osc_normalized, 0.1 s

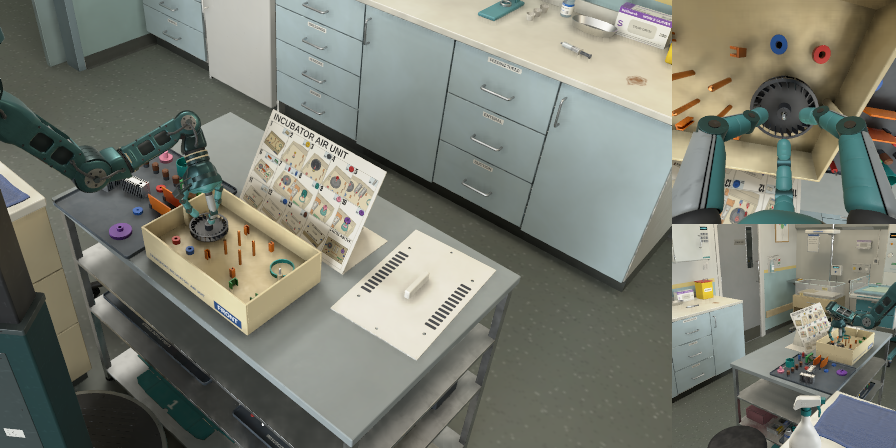R 334 -374 122, 0 -4 -100, 83 56 -2, 43, tips 0 -30 153, 25 15 152, -26 15 152. Base. Camera -1070 -787 1308, 76 4 -65, 9 -100 4

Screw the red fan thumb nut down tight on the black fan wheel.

[0.019, 0.014, 0.115, 0.000, -0.001, 0.014, 0.40, 0.000, 0.000, 0.000, 0.000, 0.000, 0.000, 0.000, 0.000, 0.000, 0.000, 0.000, 0.000]
